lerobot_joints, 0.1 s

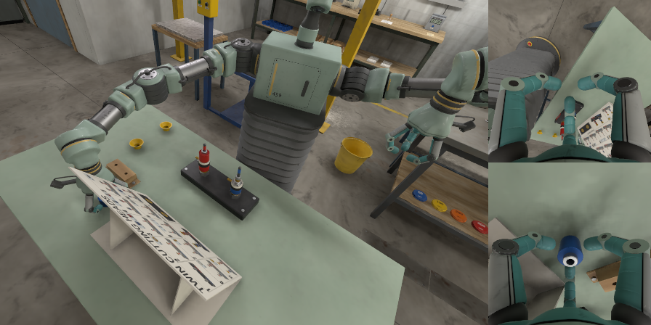R joints 81 38 -92 37 -117 95 -41, 618 -458 15, 0 0 -100, -98 -19 0, 47, tips 0 -32 133, 27 16 132, -27 16 133. L joints 141 67 -112 119 -107 130 45, 344 349 315, 0 -1 -100, 76 65 -1, 29, tips 0 22 133, 19 -11 132, -20 -11 132. Torso joints 346. Base. Camera 924 16 685, -70 -11 -71, -29 95 13
{"right_j1.pos": 81.2, "right_j2.pos": 38.5, "right_j3.pos": -92.3, "right_j4.pos": 37.1, "right_j5.pos": -117.0, "right_j6.pos": 95.3, "right_j7.pos": -40.8, "right_grip.pos": 33, "right_thumb_x.pos": 0.0, "right_thumb_y.pos": -31.7, "right_thumb_z.pos": 132.6, "right_index_x.pos": 27.1, "right_index_y.pos": 16.0, "right_index_z.pos": 132.3, "right_middle_x.pos": -26.9, "right_middle_y.pos": 16.2, "right_middle_z.pos": 132.6, "left_j1.pos": 141.5, "left_j2.pos": 67.3, "left_j3.pos": -111.9, "left_j4.pos": 119.1, "left_j5.pos": -107.4, "left_j6.pos": 129.7, "left_j7.pos": 45.3, "left_grip.pos": 20, "left_thumb_x.pos": 0.0, "left_thumb_y.pos": 22.3, "left_thumb_z.pos": 132.7, "left_index_x.pos": 19.4, "left_index_y.pos": -11.1, "left_index_z.pos": 132.3, "left_middle_x.pos": -19.7, "left_middle_y.pos": -11.3, "left_middle_z.pos": 132.1, "t1.pos": 345.8, "forward.pos": 0.0, "left.pos": 0.0, "turn_left.pos": 0.0}

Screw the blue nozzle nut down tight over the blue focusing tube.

{"right_j1.pos": 81.2, "right_j2.pos": 38.5, "right_j3.pos": -92.3, "right_j4.pos": 37.0, "right_j5.pos": -117.0, "right_j6.pos": 95.3, "right_j7.pos": -40.9, "right_grip.pos": 29, "right_thumb_x.pos": 0.0, "right_thumb_y.pos": -27.7, "right_thumb_z.pos": 132.6, "right_index_x.pos": 23.1, "right_index_y.pos": 13.0, "right_index_z.pos": 132.3, "right_middle_x.pos": -22.9, "right_middle_y.pos": 13.2, "right_middle_z.pos": 132.7, "left_j1.pos": 141.5, "left_j2.pos": 67.3, "left_j3.pos": -111.9, "left_j4.pos": 119.1, "left_j5.pos": -107.4, "left_j6.pos": 129.7, "left_j7.pos": 45.3, "left_grip.pos": 20, "left_thumb_x.pos": 0.0, "left_thumb_y.pos": 22.2, "left_thumb_z.pos": 132.7, "left_index_x.pos": 19.5, "left_index_y.pos": -11.2, "left_index_z.pos": 132.3, "left_middle_x.pos": -19.9, "left_middle_y.pos": -10.8, "left_middle_z.pos": 132.2, "t1.pos": 345.8, "forward.pos": 0.0, "left.pos": 0.0, "turn_left.pos": 0.0}
